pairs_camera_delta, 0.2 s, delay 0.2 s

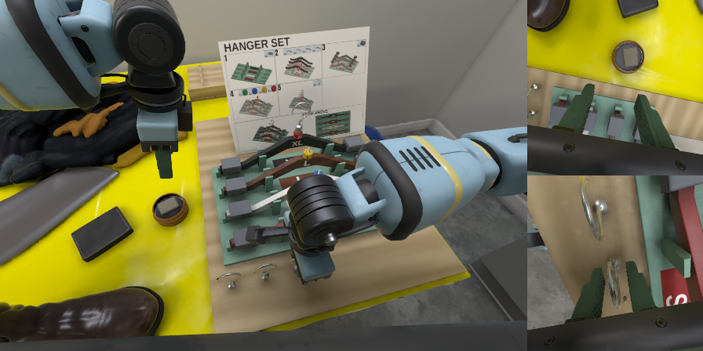R 72 174 467, 0 62 78, -23 -76 60, 27. L -173 -28 416, -22 64 74, -23 -77 60, 48. Base. Head -2 52. Camera 536, 0 -61 -79

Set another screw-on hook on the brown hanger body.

R: position x=+0 y=+4 z=+5 rotation rx=+0.1 ry=+0.0 rz=+0.1 grip=-27 | L: position x=+0 y=+0 z=+0
